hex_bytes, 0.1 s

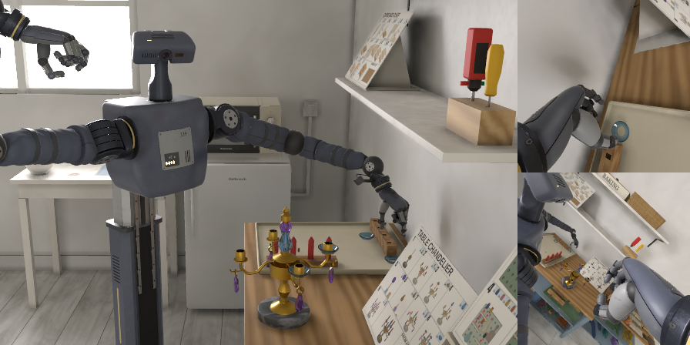R -426 140 1343, 32 94 10, 90 -34 27, 13, tips 18 27 107, 18 67 108, 6 43 74, -10 40 66, -22 39 60. L 458 693 1842, 1 100 0, -68 0 73, 48, tips 15 -4 124, 15 -90 126, 7 -44 74, -10 -40 66, -21 -39 59. Base. Camera 829, 0 26 97, 100 -1 0

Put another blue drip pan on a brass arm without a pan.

800800800800800800DCB8008008008008008008008008008008008008008008007B880C9108087F17D27F7800800800800800800800800800800800800800800800800800800
